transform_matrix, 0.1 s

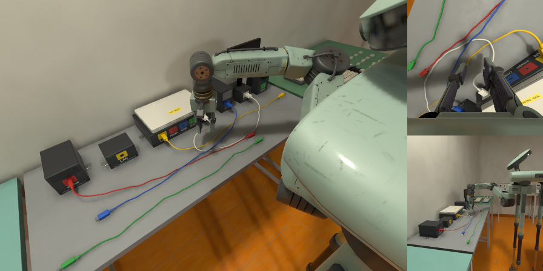R 629 -15 92, 6 -5 -100, 72 70 1, 35. Base. Camera 136 326 591, 62 -41 -67, -60 -80 -6
matrix: -0.693 0.719 0.061 0.629 0.717 0.695 -0.055 -0.015 -0.082 0.006 -0.997 0.092; gripper: 0.035
base: 0.000 0.000 0.000

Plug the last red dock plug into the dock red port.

matrix: -0.565 0.824 0.041 0.613 0.821 0.567 -0.066 -0.045 -0.078 -0.003 -0.997 0.091
